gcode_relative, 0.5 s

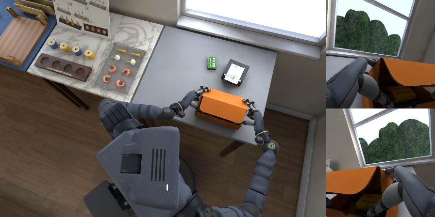R 572 -26 962, -17 86 -49, 84 38 39, 96, tips 15 -12 123, 23 106 124, 6 106 125, -10 40 66, -22 39 60. L 482 134 963, 66 -57 -48, -75 -54 -39, 96, tips 15 12 123, 24 -106 124, 6 -106 125, -10 -39 67, -22 -39 59. Base. Camera 94 -93 2010, 17 31 -94, 77 -64 -7

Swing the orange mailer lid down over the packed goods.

T1 G91 G1 X33.7 Y-45.4 Z14.9 A-2.0 B-0.4 C4.8 S96.0
T2 G91 G1 X-10.2 Y9.3 Z3.8 A2.0 B1.7 C-5.6 S95.9
T2 M100 (ring) 0.0 -1.1 -1.1
